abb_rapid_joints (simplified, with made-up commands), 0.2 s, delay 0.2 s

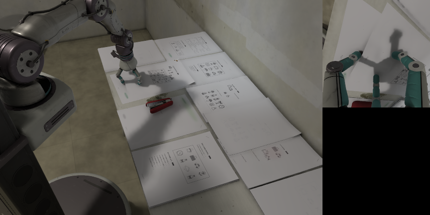R joints 1 80 69 20 43, 542 -8 23, 19 0 -98, 70 -70 14, 71, tips 0 -42 123, 36 21 123, -37 21 124. Torso joints 564. Camera -283 -558 776, 65 32 -69, 44 -90 0
MoveAbsJ [1.0,80.2,69.3,19.6,43.2], v10, fine, tool0;
g_MoveTo 71.0;
Set_thumb [0.0,-41.8,123.3];
Set_index [36.2,20.9,122.8];
Set_middle [-37.2,21.5,123.7];
Set_torso [564.4];

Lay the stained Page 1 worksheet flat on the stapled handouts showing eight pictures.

MoveAbsJ [1.7,75.9,88.0,-9.9,42.5], v600, fine, tool0;
g_MoveTo 72.2;
Set_thumb [0.0,-43.0,123.3];
Set_index [37.1,20.9,123.0];
Set_middle [-37.2,21.5,123.1];
